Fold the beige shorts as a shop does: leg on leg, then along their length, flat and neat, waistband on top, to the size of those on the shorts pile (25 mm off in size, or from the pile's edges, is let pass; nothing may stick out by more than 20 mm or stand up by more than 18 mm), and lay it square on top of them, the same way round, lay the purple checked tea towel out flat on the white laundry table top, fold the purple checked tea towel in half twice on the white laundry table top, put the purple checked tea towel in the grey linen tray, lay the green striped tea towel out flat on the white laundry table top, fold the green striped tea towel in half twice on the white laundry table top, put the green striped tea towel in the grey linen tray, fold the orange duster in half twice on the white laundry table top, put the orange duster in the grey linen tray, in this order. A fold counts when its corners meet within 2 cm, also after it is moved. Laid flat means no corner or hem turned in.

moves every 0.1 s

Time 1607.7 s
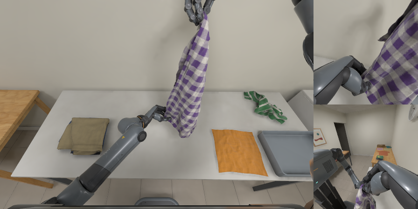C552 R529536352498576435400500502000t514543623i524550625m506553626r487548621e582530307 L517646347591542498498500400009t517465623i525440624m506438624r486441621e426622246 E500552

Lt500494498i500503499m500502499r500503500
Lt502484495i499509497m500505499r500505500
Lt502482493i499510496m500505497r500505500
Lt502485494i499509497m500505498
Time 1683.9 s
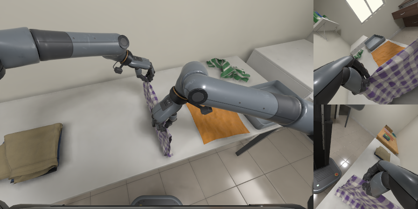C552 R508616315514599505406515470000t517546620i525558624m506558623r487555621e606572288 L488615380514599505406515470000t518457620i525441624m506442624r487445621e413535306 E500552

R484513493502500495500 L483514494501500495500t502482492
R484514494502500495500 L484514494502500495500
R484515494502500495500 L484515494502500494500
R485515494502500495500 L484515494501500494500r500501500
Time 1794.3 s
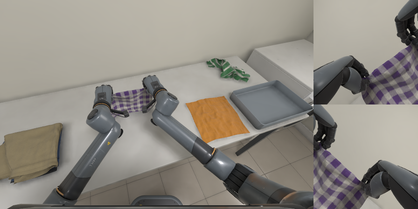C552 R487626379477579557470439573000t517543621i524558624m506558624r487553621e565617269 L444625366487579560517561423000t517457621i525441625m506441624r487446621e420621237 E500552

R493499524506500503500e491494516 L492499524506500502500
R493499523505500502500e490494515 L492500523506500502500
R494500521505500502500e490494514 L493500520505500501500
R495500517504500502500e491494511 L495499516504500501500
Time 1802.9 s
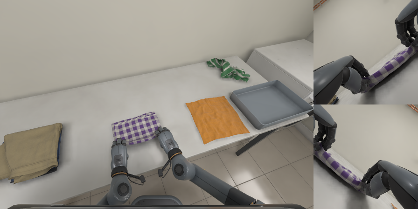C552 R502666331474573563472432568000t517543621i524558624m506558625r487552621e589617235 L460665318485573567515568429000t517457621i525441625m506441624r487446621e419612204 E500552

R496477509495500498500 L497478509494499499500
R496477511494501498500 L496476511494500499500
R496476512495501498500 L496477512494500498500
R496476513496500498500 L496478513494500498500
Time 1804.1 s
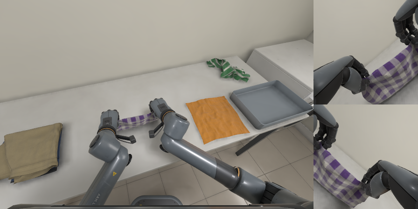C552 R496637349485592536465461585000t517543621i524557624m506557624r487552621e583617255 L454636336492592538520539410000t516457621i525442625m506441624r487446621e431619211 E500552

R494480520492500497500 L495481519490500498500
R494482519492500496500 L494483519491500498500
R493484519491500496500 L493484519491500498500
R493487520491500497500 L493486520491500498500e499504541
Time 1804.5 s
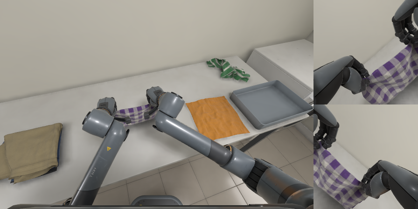C552 R494630357490597523463475589000t517543621i524557624m506557624r487552621e579613270 L451629344495597525521525405000t516457621i525442625m506441624r487446621e432623228 E500552

R493488521492500497500 L493489521491500498500e493501542
R494490522492500496500 L493491522491499498500e494499541
R493491522492500496500 L493491522491499498500e498497540
R493492522492500497500 L493491522491500498500i499516494e495494539
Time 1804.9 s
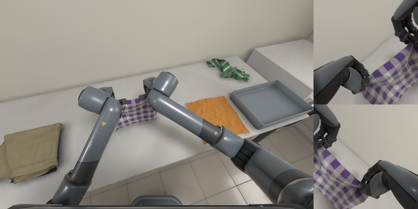C552 R491627365495599512462487592000t517543621i524557624m506557624r487552621e572607283 L449626352498599512521513403000t516457621i524442625m506441624r487446621e430623246 E500552

R493492523492501497500 L492492523492500498500e494492539
R492493524492500496500 L492493523492500498500t504478490
R492493525492500496500 L492493524491500498500m500508497r500501500
R492494525492500497500 L492494525491500498500
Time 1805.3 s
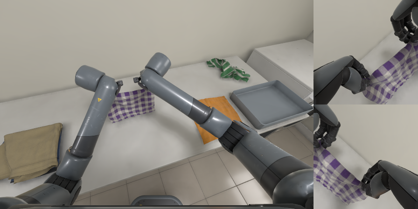C552 R488623377501600497462503592000t517543621i524557624m506557624r487552621e562598295 L445622363501600497521497402000t516458622i524442625m506441624r487447621e429619263 E500552

R492495525492500497500e477473523 L492495525491500498500i499516493
R492496523492500497500e481469522 L493497523492500498500t504477489m500509496
R493497520494500497500e484470519 L493497520494500498500
R495498515496500498500e486478513 L495498515496500499500
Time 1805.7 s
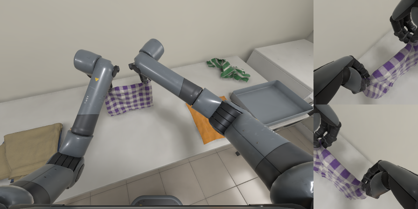C552 R485622386506599486462515591000t517543621i524557624m506557624r487552621e553586304 L442621373504599485521485403000t516458622i524443625m506441624r487447621e430612277 E500552

R497498510497501499500 L497499510497500500500
R499499504
hold
L500499499
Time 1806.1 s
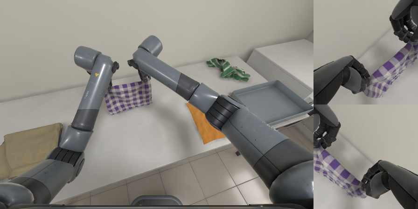C552 R484622388507598484463517591000t517543621i524557624m506557624r487552621e550582306 L442621374504599483521483404000t516458622i524443625m506442624r487447621e430610280 E500552

L500499500
R500500500
hold
hold
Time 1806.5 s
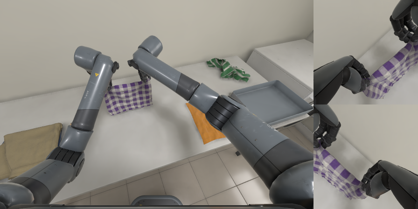C552 R484622388506599484463517591000t517543621i524557624m506557624r487552621e550582306 L442621375503599483521483404000t516458622i524443625m506442624r487447621e430610280 E500552

hold
hold
hold
hold
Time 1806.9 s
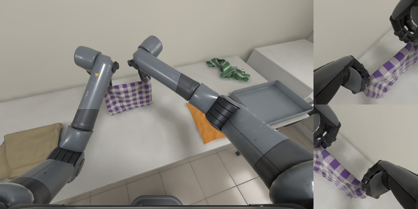C552 R484622388506599484463517591000t517543621i524557624m506557624r487552621e550582306 L442621375503599483521483404000t516458622i524443625m506442624r487447621e430610280 E500552

hold
hold
hold
hold
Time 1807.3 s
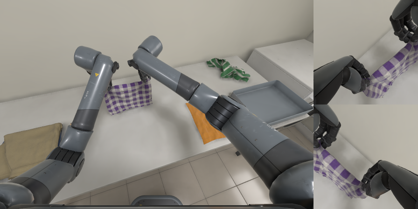C552 R484622388506599484463517591000t517543621i524557624m506557624r487552621e550582306 L442621375503599483521483404000t516458622i524443625m506442624r487447621e430610280 E500552

hold
hold
R500504499500499500500 L500504499
R501508497 L501509497
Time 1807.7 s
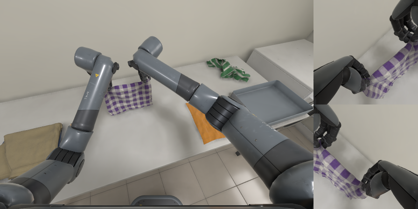C552 R484623387507599484462517591000t517543621i524557624m506557624r487552621e550582306 L442622374503599483521483404000t516458622i524443625m506442624r487447621e430610280 E500552

R502512494 L502513494499499499500
R503514492 L502515492
R504513490e511507496 L503513490
R504510487e514506496 L505510487
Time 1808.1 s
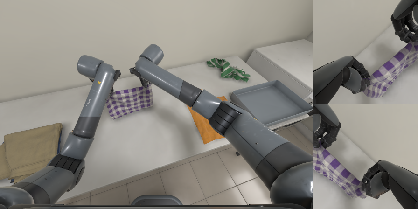C552 R485628384507599484462517591000t517543621i524557624m506557624r487552621e553586304 L442628371505598483522482404000t516458622i524443625m506442624r487447621e431613276 E500552

R505509484 L506508484
R506508482 L506508482
R506508482 L505508482
R505508483 L505508483
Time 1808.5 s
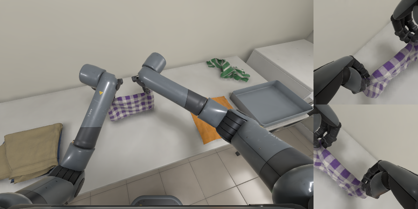C552 R487633376506599484462517591000t517543621i524557624m506557624r487552621e559591301 L445632363505598483522482404000t516458622i524443625m506442624r487447621e431617269 E500552

R505508484 L505508484
R505508484 L505508484
R505509484 L506508484
R506509484 L506509484
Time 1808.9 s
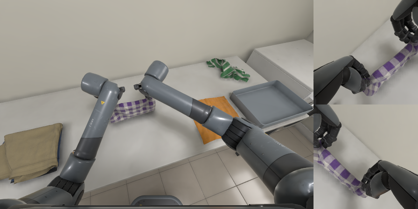C552 R490637369506599485462517591000t517543621i524557624m506557624r487552621e564596296 L448636356505598483522482404000t516458622i524443625m506442624r487447621e432620261 E500552

R506509484 L505509484
R505509484499499500500 L505509484
R505510485 L505510485
R504511485 L504510486e492503485
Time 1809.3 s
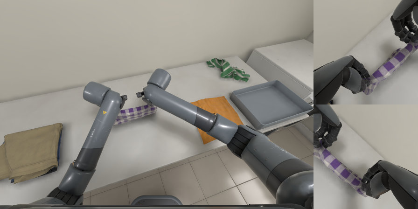C552 R492641362506598484461517591000t517543621i524557624m506557624r487552621e569600292 L450640349505598483522482404000t516458622i524443625m506442624r487447621e432622254 E500552

R504511486 L504511486e491502485
R505511486 L504512486e496502484
R505512486 L505512485
R504512486 L505512486
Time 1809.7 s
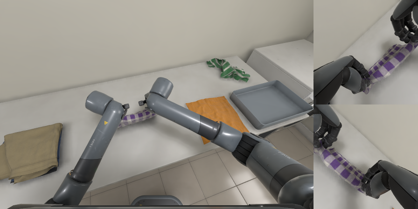C552 R494646356506598484461517591000t517543621i524557624m506557624r487552621e572603287 L452645343505598483522482404000t516458622i524443625m506442624r487447621e430623247 E500552

R505513486 L505512487
R504513487 L504513486
R504512487 L504513486501500501500
R504512486501500500500 L504512486
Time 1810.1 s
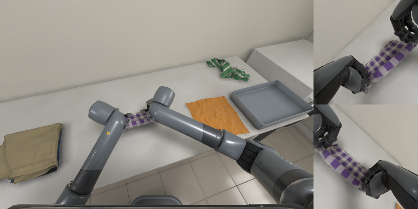C552 R496651350506599484461517591000t517543621i524557624m506557624r487552621e575606283 L454651337504599483522483404000t516458622i524443625m506442624r487447621e430623239 E500552

R505513486503500501500 L505512486503500501500
R505513485505500502500e513506484 L505513486505500501500
R504512486505500502500 L504513486506500501500
R505513486505500502500 L504512486506500501500
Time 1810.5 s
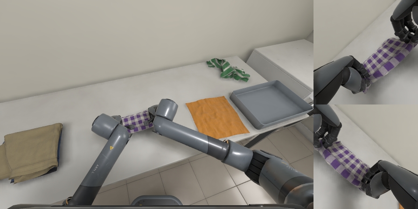C552 R498657344504600491461510592000t517543621i524557624m506557624r487552621e580609276 L455657331503600491522491403000t516458622i524443625m506442624r487447621e429623229 E500552

R505513486505500502500 L504512486505500501500
R505513486506500502500 L505513486505500501500
R505513486506500503500 L505513485507500502500
R505512485507500503500 L504513485508500502500
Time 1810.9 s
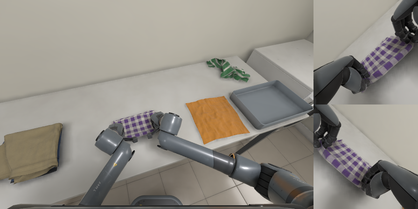C552 R500663338500600500461500592000t517543621i524558624m506557624r487552621e585612267 L457662325500600500523500403000t516458622i524442625m506441624r487447621e429621219 E500552

R505512484510500504500 L504512484510501502500
R505512484512500505500 L505511484513501503500
R505511485512500505500 L505511485513500503500
R504510487510500505500 L505510487511500502500
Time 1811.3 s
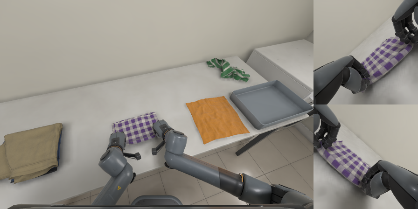C552 R501668332493598517462481590000t517543621i524558624m506557625r487552621e589615253 L459667319496598518522519404000t516458622i524442625m506441624r487447621e430617206 E500552

R504507491507500503500e504502480 L504507490508500502500
R503505494505500502500e503501487 L502505493505500501500
R501503497e501501493
Re500500498 L500501499501500500500
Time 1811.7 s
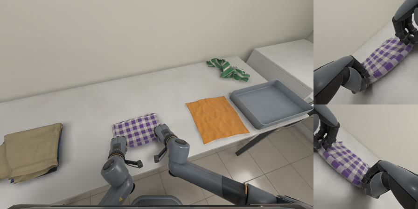C552 R502669330490597523462475589000t517543621i524558624m506557625r487552621e590616247 L460669317495597525522525406000t516458622i524442625m506441624r487447621e431614201 E500552

hold
hold
R500500500501500500500
hold
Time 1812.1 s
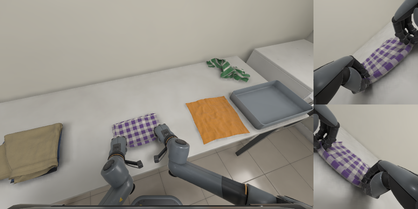C552 R502669330490597524462474589000t517543621i524558624m506557625r487552621e590616246 L460669317495597525522526406000t516458622i524442625m506441624r487447621e431614201 E500552

Rm500492496
Rt503517493i499487495m500493497r500501500
Rt501504498i500494498m500498498r500504500
R500499499t500490502i500503500m500504500r499510500
Rt500491502i500501500m500502500r499506500
Rt500485503i501508501m500508501r499508500
